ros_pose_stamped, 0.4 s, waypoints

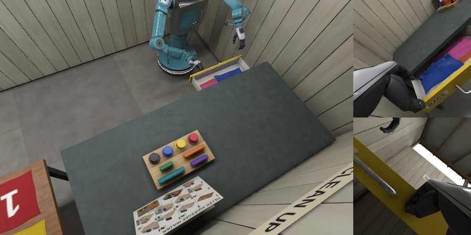R 617 -136 716, 84 12 -53, 52 7 85, 0, tips 15 40 124, 21 50 124, 4 46 124. L 615 155 889, 8 0 -100, -100 0 -8, 57, tips 15 -11 124, 21 -83 125, 4 -83 126. Base. Camera 1374 -871 2016, -34 24 -91, 48 88 6
right_pose: {position: {x: 0.6169, y: -0.1361, z: 0.7156}, orientation: {x: 0.575, y: 0.659, z: 0.366, w: 0.319}}
right_gripper: {position: 0.0000}
right_thumb: {thumb_x: 0.0148, thumb_y: 0.0400, thumb_z: 0.1244}
right_index: {index_x: 0.0210, index_y: 0.0498, index_z: 0.1245}
right_middle: {middle_x: 0.0044, middle_y: 0.0465, middle_z: 0.1235}
left_pose: {position: {x: 0.6145, y: 0.1546, z: 0.8894}, orientation: {x: -0.707, y: 0.706, z: -0.030, w: 0.030}}
left_gripper: {position: 0.0575}
left_thumb: {thumb_x: 0.0153, thumb_y: -0.0106, thumb_z: 0.1245}
left_index: {index_x: 0.0215, index_y: -0.0830, index_z: 0.1252}
left_middle: {middle_x: 0.0036, middle_y: -0.0831, middle_z: 0.1256}
base: {forward: 0.0000, left: 0.0000, turn_left: 0.000}

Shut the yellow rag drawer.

right_pose: {position: {x: 0.6563, y: -0.1362, z: 0.7146}, orientation: {x: 0.573, y: 0.658, z: 0.368, w: 0.322}}
right_gripper: {position: 0.0004}
right_thumb: {thumb_x: 0.0148, thumb_y: 0.0430, thumb_z: 0.1224}
right_index: {index_x: 0.0211, index_y: 0.0505, index_z: 0.1252}
right_middle: {middle_x: 0.0043, middle_y: 0.0488, middle_z: 0.1241}
left_pose: {position: {x: 0.6154, y: 0.1547, z: 0.8881}, orientation: {x: -0.707, y: 0.706, z: -0.029, w: 0.029}}
left_gripper: {position: 0.0576}
left_thumb: {thumb_x: 0.0156, thumb_y: -0.0106, thumb_z: 0.1244}
left_index: {index_x: 0.0214, index_y: -0.0832, index_z: 0.1252}
left_middle: {middle_x: 0.0036, middle_y: -0.0833, middle_z: 0.1256}
